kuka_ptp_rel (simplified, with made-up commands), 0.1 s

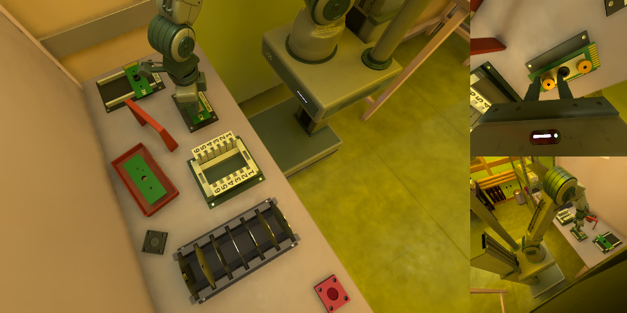R joints 17 26 27 119 -20 39 -135, 488 37 909, 0 -1 -100, -38 -92 1, 33. Torso joints 507. Base. Camera 546 428 1440, -15 -35 -93, -88 47 -4

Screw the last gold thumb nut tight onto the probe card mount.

PTP_REL {A1 0.42, A2 0.10, A3 0.44, A4 -0.06, A5 -0.27, A6 0.11, A7 -1.79}
GRIP(2.8)
